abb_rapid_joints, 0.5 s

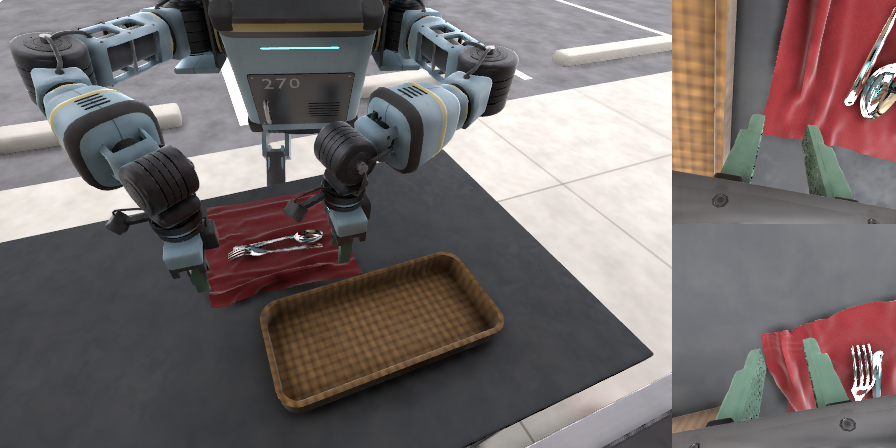R joints 127 29 -104 77 -83 81 126, 608 -190 67, 0 -1 -100, -98 -19 0, 35. L joints 123 16 -96 80 92 -84 -16, 566 55 68, 0 0 -100, -98 -18 0, 35. Torso joints 348. Base. Camera 969 -2 552, -69 8 -72, 9 100 2
T_ROB_R: MoveAbsJ [126.7,29.1,-103.6,76.9,-83.0,81.1,125.6], vmax, fine, tool0;
T_ROB_R: g_MoveTo 34.5;
T_ROB_L: MoveAbsJ [122.6,16.2,-96.1,79.8,92.1,-84.4,-16.0], vmax, fine, tool0;
T_ROB_L: g_MoveTo 34.6;
Set_torso [347.8];
Set_base [0.0,0.0,0.0];

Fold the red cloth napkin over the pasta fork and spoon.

T_ROB_R: MoveAbsJ [123.4,26.3,-104.3,76.6,-85.5,77.4,128.5], vmax, fine, tool0;
T_ROB_L: MoveAbsJ [119.1,16.2,-97.6,80.3,88.3,-81.2,-15.0], vmax, fine, tool0;
Set_base [0.0,0.1,0.0];
